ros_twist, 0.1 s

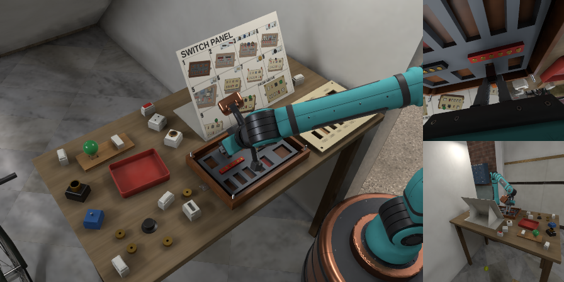R 669 127 894, 50 -30 -81, 51 86 0, 17. Base. Camera 459 853 1710, 23 -65 -72, -94 -35 2

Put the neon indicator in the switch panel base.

twist: {linear: {x: -0.002, y: 0.000, z: -0.007}, angular: {x: 0.04, y: -0.02, z: 0.00}}
gripper: {position: 0.009}
cmd_vel: {linear: {x: 0.000, y: 0.000}, angular: {z: 0.00}}
